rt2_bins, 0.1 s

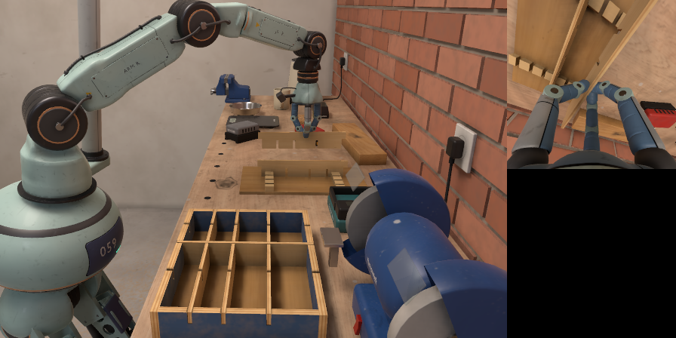R 463 461 123, 1 0 -100, -22 98 0, 0, tips 0 -11 146, 4 4 145, -6 4 145. Base. Camera 619 -784 480, -23 91 -36, 97 25 0

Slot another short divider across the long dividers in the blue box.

0 128 126 131 128 128 128 188 128 128 128 128 128 128 128 128 128 128 128 128
